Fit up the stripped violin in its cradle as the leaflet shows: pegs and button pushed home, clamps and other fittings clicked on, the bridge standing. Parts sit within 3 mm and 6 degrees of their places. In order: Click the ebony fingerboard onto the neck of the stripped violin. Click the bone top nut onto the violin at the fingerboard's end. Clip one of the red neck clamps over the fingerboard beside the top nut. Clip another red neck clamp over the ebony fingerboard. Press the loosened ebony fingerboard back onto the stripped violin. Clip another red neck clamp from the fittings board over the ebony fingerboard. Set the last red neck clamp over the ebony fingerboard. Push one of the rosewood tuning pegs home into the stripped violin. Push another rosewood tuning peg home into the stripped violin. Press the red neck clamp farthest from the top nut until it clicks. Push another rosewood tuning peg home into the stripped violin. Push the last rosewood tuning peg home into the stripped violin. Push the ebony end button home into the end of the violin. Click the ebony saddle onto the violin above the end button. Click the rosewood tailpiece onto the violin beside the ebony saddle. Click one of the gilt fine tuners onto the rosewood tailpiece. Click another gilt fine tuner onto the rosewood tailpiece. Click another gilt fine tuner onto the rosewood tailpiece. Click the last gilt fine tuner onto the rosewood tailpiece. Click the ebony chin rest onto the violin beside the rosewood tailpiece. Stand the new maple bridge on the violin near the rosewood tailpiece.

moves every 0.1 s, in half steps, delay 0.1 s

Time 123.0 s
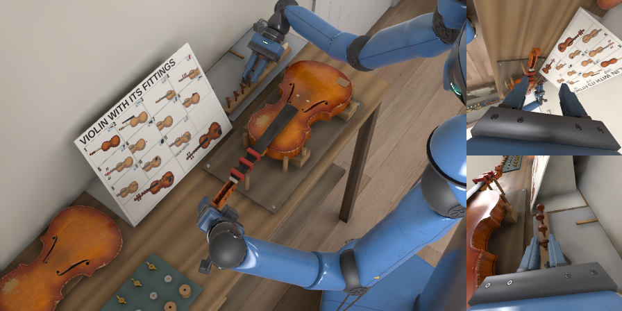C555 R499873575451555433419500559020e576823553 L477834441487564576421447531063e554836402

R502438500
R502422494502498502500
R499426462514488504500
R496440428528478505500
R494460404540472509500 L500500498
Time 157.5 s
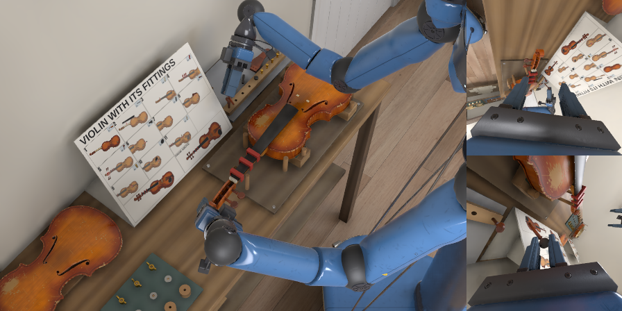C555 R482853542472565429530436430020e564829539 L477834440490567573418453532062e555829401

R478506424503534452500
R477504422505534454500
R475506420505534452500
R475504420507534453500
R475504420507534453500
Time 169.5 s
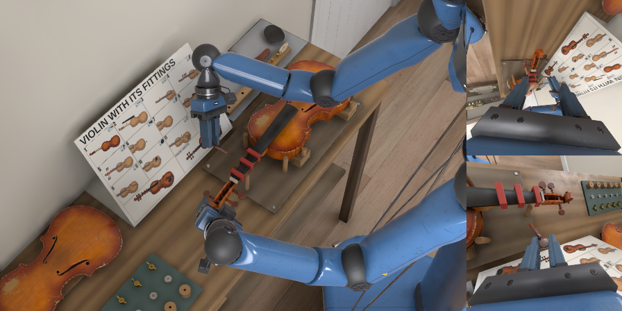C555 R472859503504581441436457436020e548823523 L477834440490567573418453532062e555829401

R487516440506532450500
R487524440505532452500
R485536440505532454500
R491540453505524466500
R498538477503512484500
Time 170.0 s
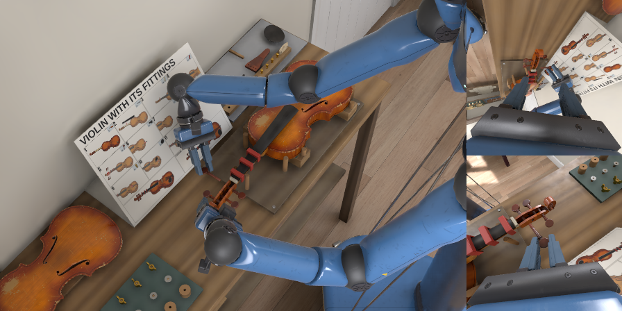C555 R468867487524577441409496458020e535811517 L477834440490567573418453532062e555829401

R501528494
hold
hold
R502500500500500500500
hold
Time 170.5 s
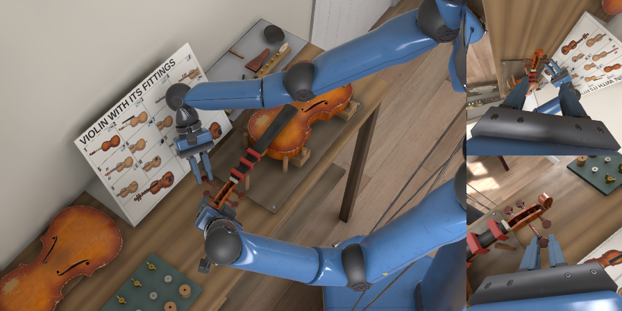C555 R468871485524577441408499461020e531808515 L477834440490567573418453532062e555829401

hold
hold
hold
R505498495496498497500
R512498490495496495500
R512500490
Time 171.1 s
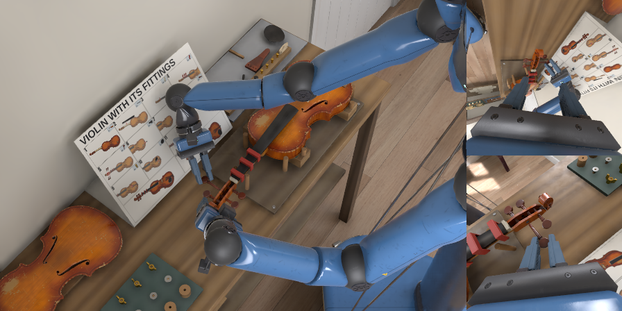C555 R468871484526576440408500461020e531807515 L477834440490567573418453532062e555829401

R512502490
hold
R504498499
hold
hold
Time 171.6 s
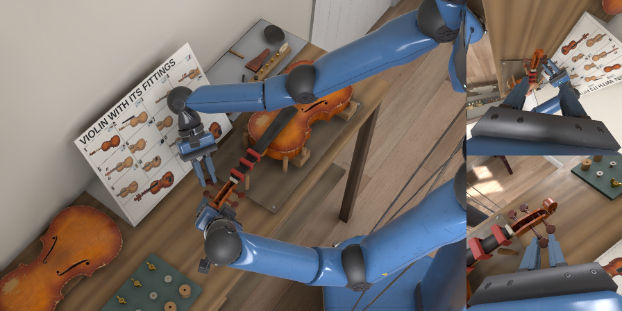C555 R471871483527575440409501460020e532809515 L477834440490567573418453532062e555829401

R507500493
R515500487
R519500485
R519498487
R512498492
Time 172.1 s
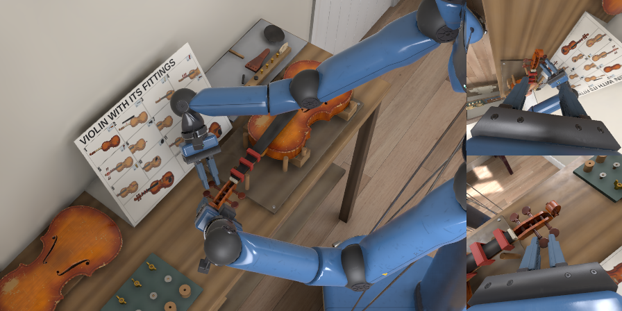C555 R473872481527575440409501460020e536813514 L477834440490567573418453532062e555829401

hold
R507500495
hold
hold
R505500497
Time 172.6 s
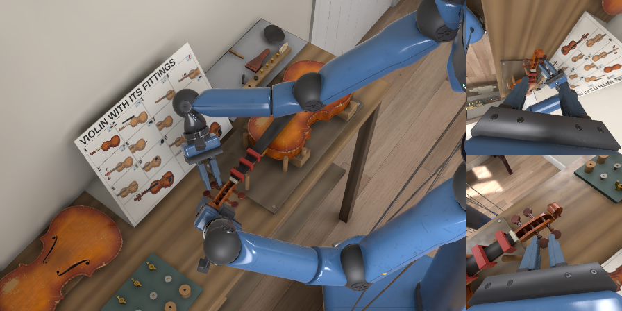C555 R474871480527575440408500460020e538815513 L477834441490567573418453532062e555829401

R502500498498500498510
R502500498498500498506
hold
hold
hold
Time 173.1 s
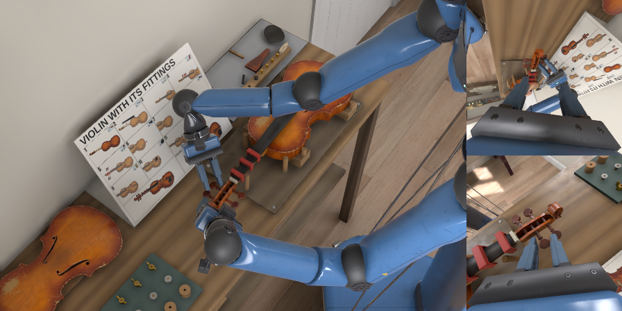C555 R474872480527575439408501460030e537814513 L477834440490567573418453532062e555829401

hold
hold
hold
R494488511
R490474518
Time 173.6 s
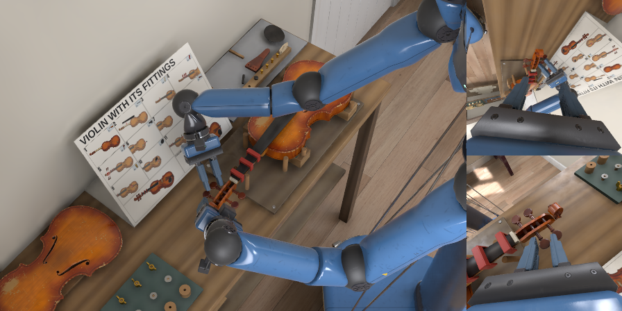C555 R474871480528574439408501460026e537814513 L477834440490567573418453532062e555829401

R492456521499500506500
R495444515500500512500
R498444508498500520500
R500448502495498527500
R500450500494498531500
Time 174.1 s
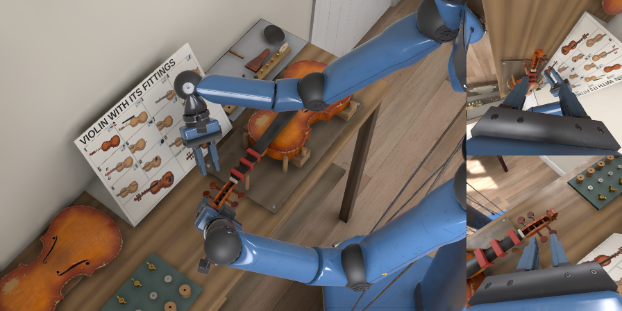C555 R472859484518577438409490460026e540817515 L477834440490567573418453532062e555829401

R500452500494500531500
R502458498495500527500
R502466498496500522500
R500480500498500512500
hold
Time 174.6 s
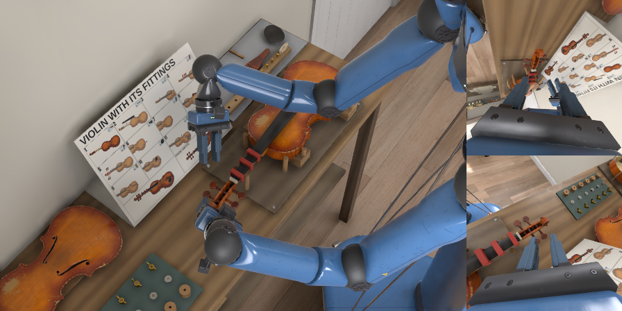C555 R472847484499576435415465461026e549825516 L477834440490567573418453532062e555829401

hold
hold
hold
B497495500
B491488500
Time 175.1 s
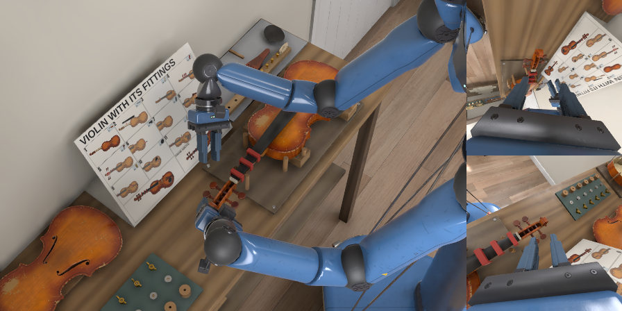C555 R472847484499576435415465461026e549825516 L477834440490567573418453532062e555829401

B484479500
R507498507498500502500 B479471500
B475465500
B473462500
R502498502 B472461501
